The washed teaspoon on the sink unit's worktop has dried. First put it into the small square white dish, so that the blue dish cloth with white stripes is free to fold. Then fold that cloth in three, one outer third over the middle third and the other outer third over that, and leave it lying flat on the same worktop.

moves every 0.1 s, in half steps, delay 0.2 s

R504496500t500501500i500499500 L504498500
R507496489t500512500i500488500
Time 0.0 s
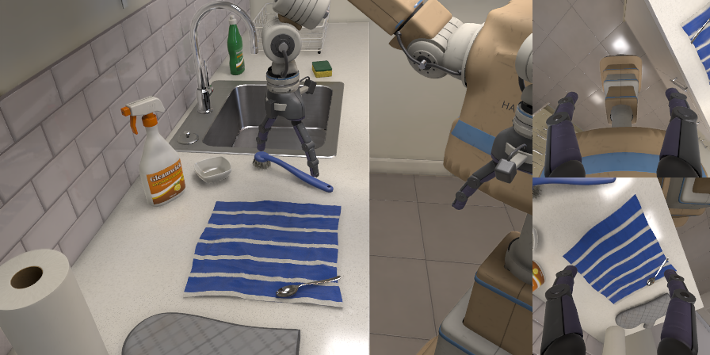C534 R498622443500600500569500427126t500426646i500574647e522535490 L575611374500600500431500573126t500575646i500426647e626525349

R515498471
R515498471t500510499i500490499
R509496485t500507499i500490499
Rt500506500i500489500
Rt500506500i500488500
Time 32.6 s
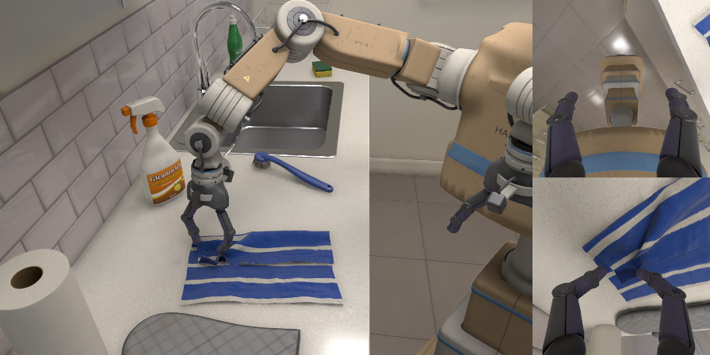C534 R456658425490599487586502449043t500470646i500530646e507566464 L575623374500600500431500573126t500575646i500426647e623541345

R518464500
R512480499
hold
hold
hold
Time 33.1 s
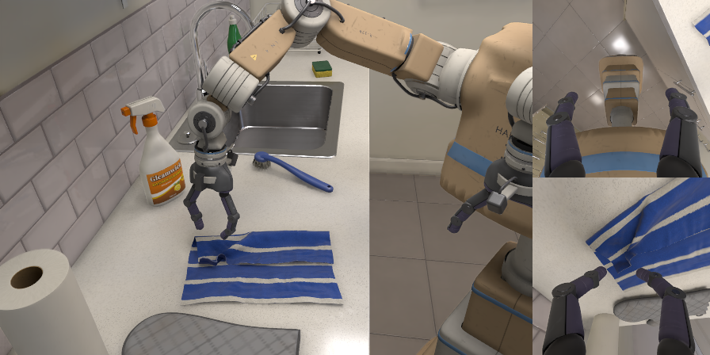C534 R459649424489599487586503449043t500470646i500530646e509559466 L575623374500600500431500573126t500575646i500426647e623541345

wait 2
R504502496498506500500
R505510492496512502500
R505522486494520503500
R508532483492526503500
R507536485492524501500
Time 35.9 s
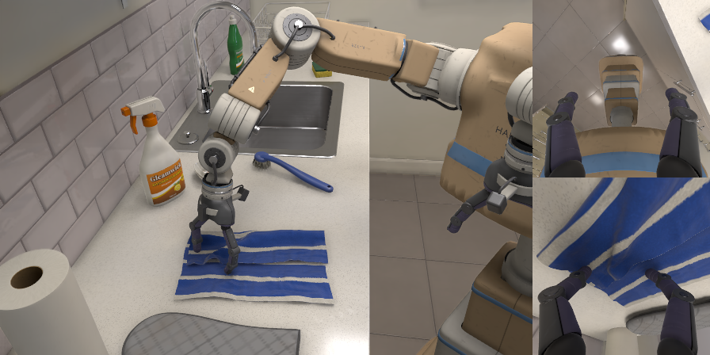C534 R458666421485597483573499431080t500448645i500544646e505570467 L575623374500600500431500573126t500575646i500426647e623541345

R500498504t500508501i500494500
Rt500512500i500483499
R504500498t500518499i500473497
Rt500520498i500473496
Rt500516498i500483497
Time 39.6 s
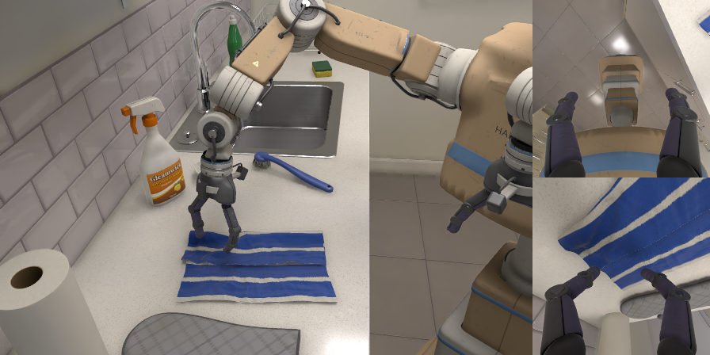C534 R461654420485597481578500437058t500461646i500536646e509562470 L575623374500600500431500573126t500575646i500426647e623541345

R593490446496464500500t500502500
R593498448496464500500t500511498i500485497
R591506450498464500500t500503499i500495499
R589514450498464500500t500500501i500502501
R587518450496464500500e495510465
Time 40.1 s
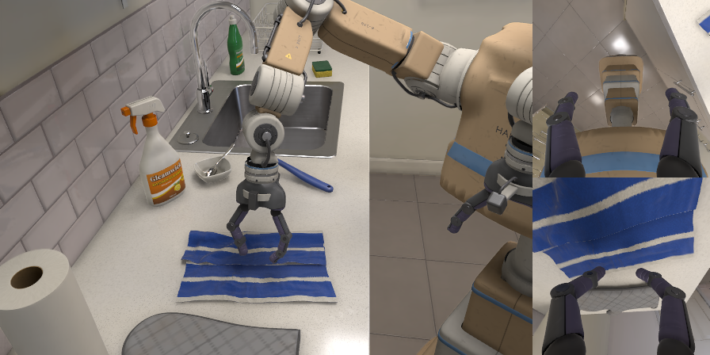C534 R485651406491596475594500466041t500470646i500527646e511556469 L575623374500600500431500573126t500575646i500426647e623541345

R580516455496468500500t500498501i500505501e491522471
R559510467498478500500e492520477
R538506479498486500500
R521502490498492500500
hold
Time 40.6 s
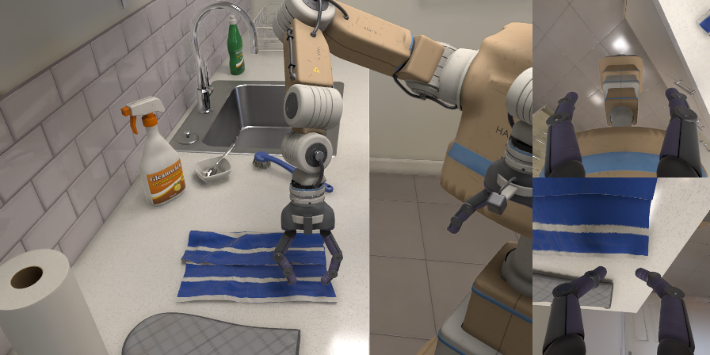C534 R505656394498596472600500493042t500470646i500529647e510558460 L575623374500600500431500573126t500575646i500426647e623541345

hold
hold
hold
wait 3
R502508502
R502520502
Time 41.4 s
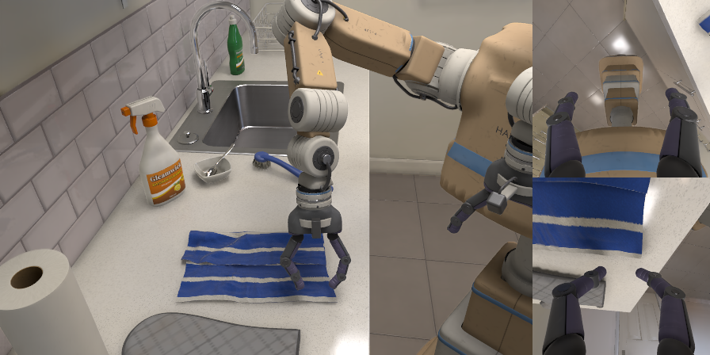C534 R508656392500596471600500498043t500470646i500529647e510559459 L575623374500600500431500573126t500575646i500426647e623541345

R502530500
R504536500
R504530500
R504518500
R504510502
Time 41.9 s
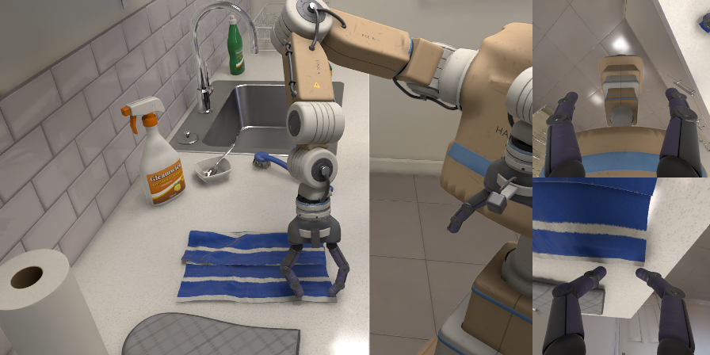C534 R508663392500596471600500498043t500470646i500529647e509563458 L575623374500600500431500573126t500575646i500426647e623541345

R502504502
R502500500
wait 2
R502500500t500505500i500495500
R498502500
R496502502502498502500t500505500
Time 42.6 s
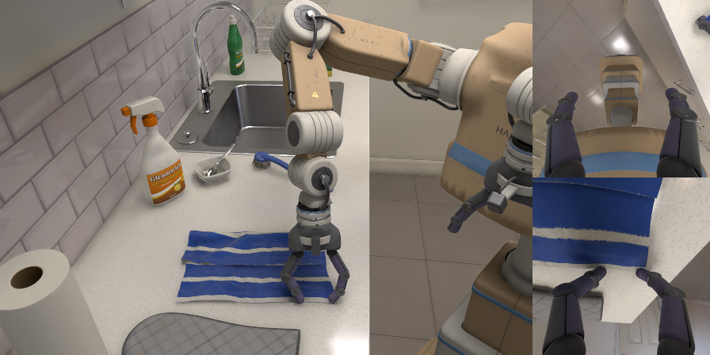C534 R508666392500596471600500498043t500470646i500530646e508565457 L575623374500600500431500573126t500575646i500426647e623541345

R496502502t500505500i500495500
R496502502t500505500
R494502501t500505500
R494502501t500505500i500495500
R496502502t500505500
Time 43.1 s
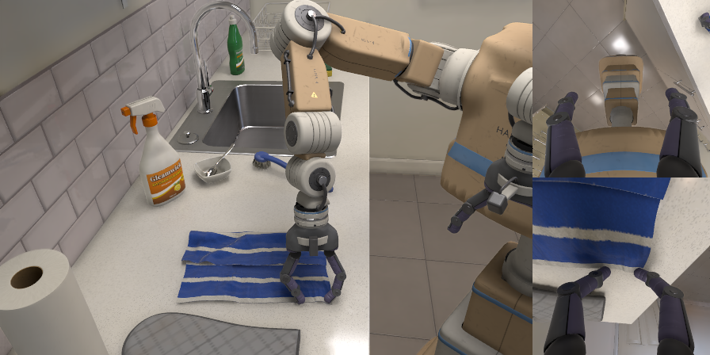C534 R507666392499596471600500499032t500477646i500526646e508565456 L575623374500600500431500573126t500575646i500426647e623541345

R496502502500502500500t500505500i500496500
R496502502t500505500i500496500
R496502502t500504500i500496500
R496502502t500504500i500496500
R496502502t500504500i500501500
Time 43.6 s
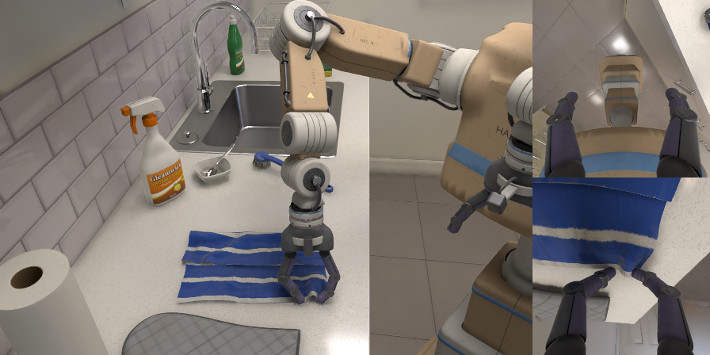C534 R505666392499596471600500498020t500485646i500522646e508565457 L575623374500600500431500573126t500575646i500426647e623541345

R496502502t500504500
R498502502t500504501
R500502502t500503501
Rt500504500i500501500
Rt500504500
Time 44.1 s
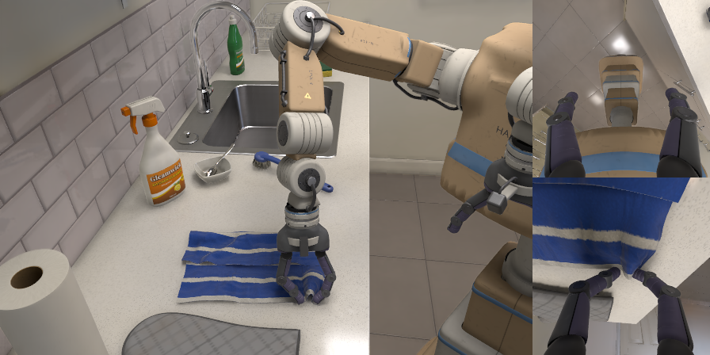C534 R503666392499596471600500498014t500491646i500522646e508565457 L575623374500600500431500573126t500575646i500426647e623541345

Rt500504500
Rt500504500
Rt500503498i500495499
Rt500512493i500480493
Rt500519488i500468486
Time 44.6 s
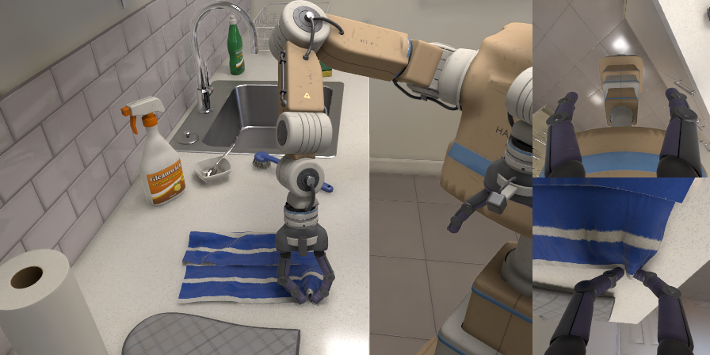C534 R502666392499596471600501498009t500497646i500523646e508565457 L575623374500600500431500573126t500575646i500426647e623541345

Rt500519488i500469484
Rt500519488
R504492502
R503480506
R503464514500504498500t500517490i500473487
R504450524500506498500t500511494i500481492
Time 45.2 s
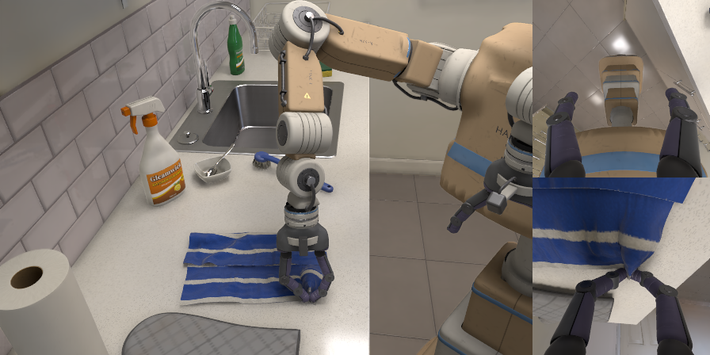C534 R503666393499596471600500498000t500501643i500516644e508565457 L575623374500600500431500573126t500575646i500426647e623541345

R503444536502508498500t500507497i500488496
R498448548504510496500t500508496i500486495
R495458556508512497500t500511494i500482493
R494468562510512497500t500513492i500478490
R494478566510512497500t500516490i500475488
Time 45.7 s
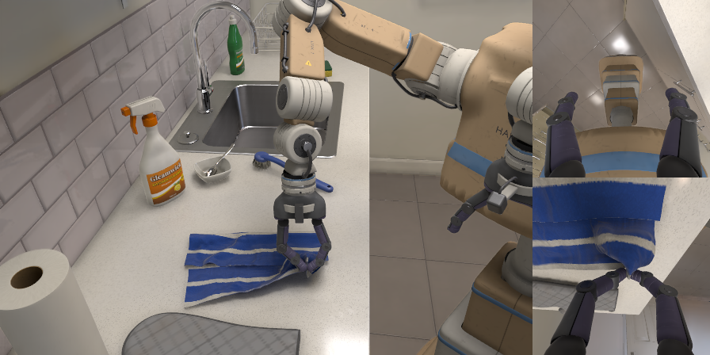C534 R502654402499596473600498491000t500501644i500516645e510558468 L575623374500600500431500573126t500575646i500426647e623541345

R492486568510510497500t500518489i500471486
R492496568510508497500t500520487i500468483
R496504568512506499500
R504510567512510499500t500517489i500471485
R513514559510516499500t500512493i500480491
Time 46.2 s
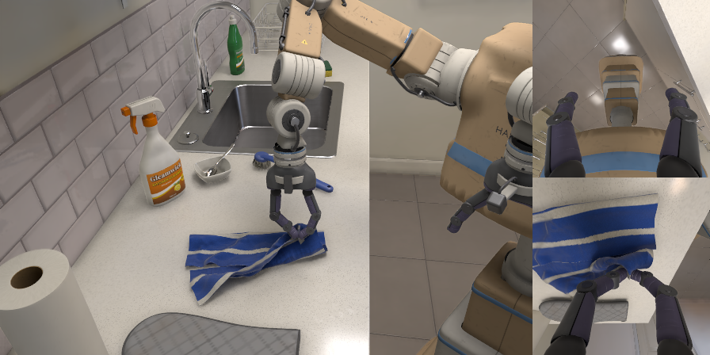C534 R499651421500598481598496481000t500502643i500516645e513556480 L575623374500600500431500573126t500575646i500426647e623541345

R520516548508518499500t500507497i500487496
R519512532506516499500i500487495
R516506518504512498500
Rt500508496i500486495
R504498500
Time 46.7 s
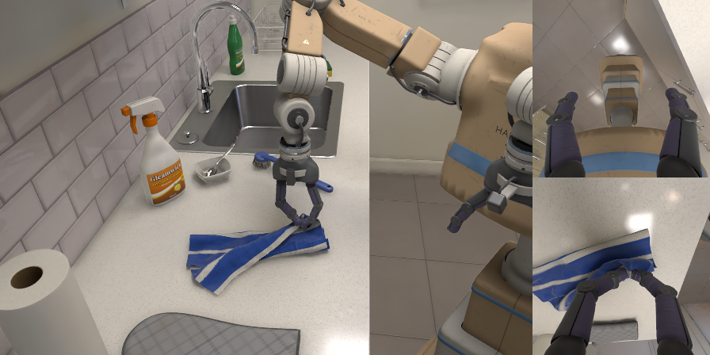C534 R502655433499599488595497469000t500501644i500517645e514558488 L575623374500600500431500573126t500575646i500426647e623541345

hold
hold
R501494488498494502500
R498488476496488504500
R496484457493484505500
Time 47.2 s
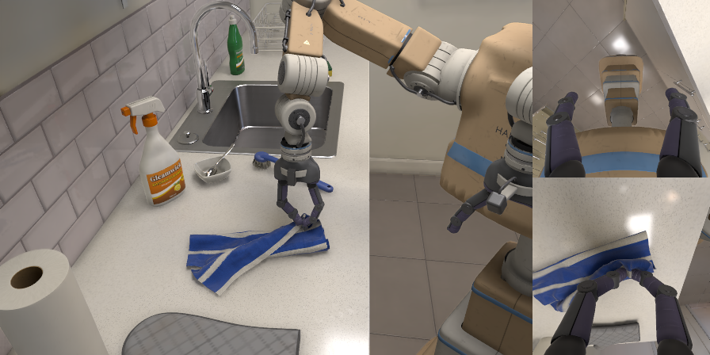C534 R503655434500599489594497467000t500501644i500517645e514558489 L575623374500600500431500573126t500575646i500426647e623541345

R497482444489478507500
R498484434487478507500
R500490432487482505500
R502498430488484503500
R506506432486484501500t500510495i500483494e485516462
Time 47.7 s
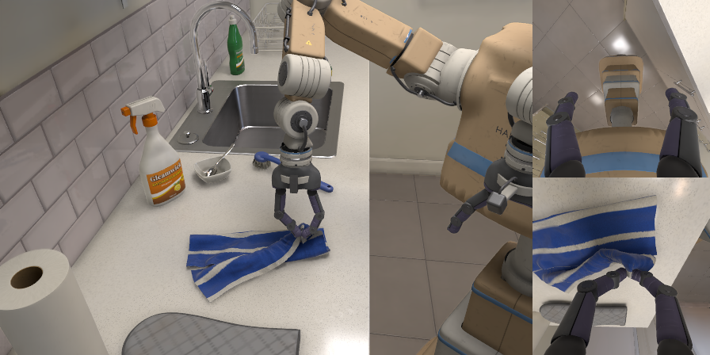C534 R501652420497598481599500484000t500501644i500517645e513556482 L575623374500600500431500573126t500575646i500426647e623541345

R508514432486484501500t500512493i500480491e483524462
R508520434488488501500t500515492i500476489
R508524436490492501500t500517490i500473487
R509526441490496501500t500519488i500469484
R508522455492498501500t500521486i500466481
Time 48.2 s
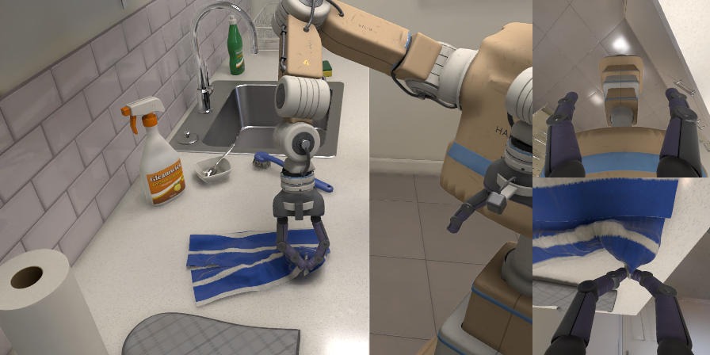C534 R502656401500595470600499497000t500502644i500517646e510559470 L575623374500600500431500573126t500575646i500426647e623541345

R507512472
R505504488
R504498498498500500500t500519488i500469484
R504498500t500513492i500477490
Rt500508496i500485494
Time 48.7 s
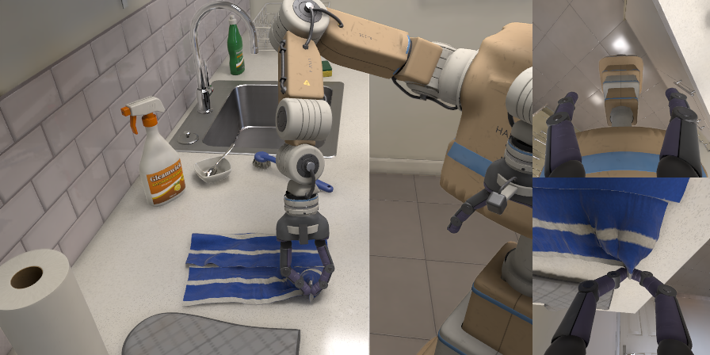C534 R503661392500594466600500499000t500502644i500516646e508563462 L575623374500600500431500573126t500575646i500426647e623541345

R502496500
R500492504494502501500
R499488508488502501500i500484494
R497480516480502500500
R494474522474502502500
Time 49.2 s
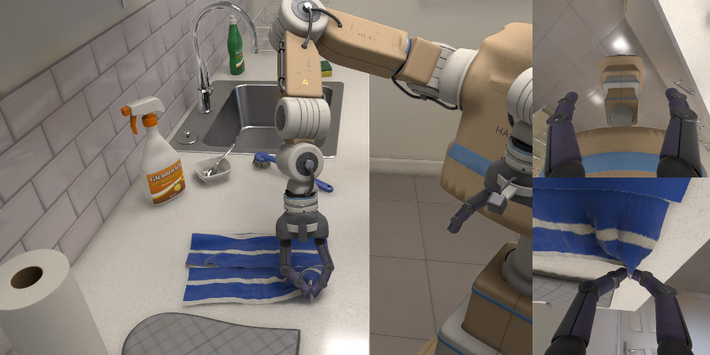C534 R503660392499593464600500498000t500502644i500517646e508563464 L575623373500600500431500573126t500575646i500426647e623541345

R493472528468504503500
R493470530466504503500t500509495
R493472535468504501500
R493474537468502501500
R492478541470504501500
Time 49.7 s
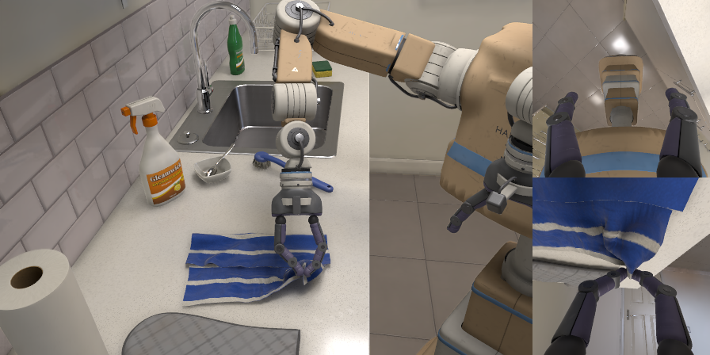C534 R500654398497581442600501495000t500502644i500517646e508570487 L575623374500600500431500573126t500575646i500426647e623541345

R492482545472504501500
R494488548474504502500
R495492550476506502500
R496496548480506502500
R496498546484504503500t500510495i500482493e563570540
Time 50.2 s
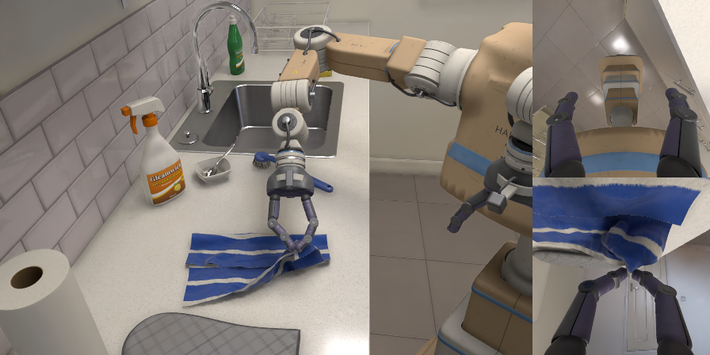C534 R497649410493561421600500491000t500502644i500517646e520592515 L575623374500600500431500573126t500575646i500426647e623541345

R497500536488504501500i500483493
R498500524492504501500t500509495i500484493
R501498512
hold
hold
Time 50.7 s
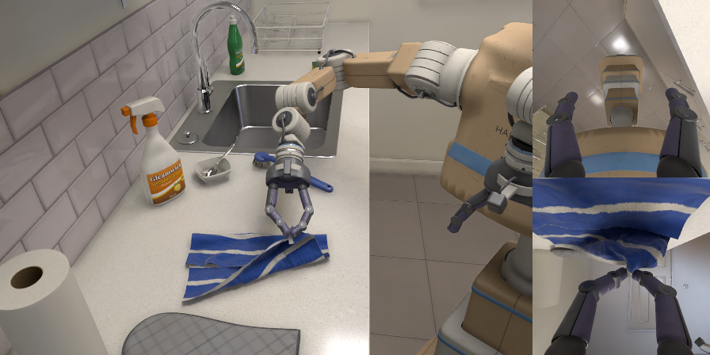C534 R496649420489550414599501487000t500502644i500517646e535610525 L575623374500600500431500573126t500575646i500426647e623541345

hold
R502496500
hold
R501498506498500500500
R501500514
R500504526498504500500
R501508536498506500500
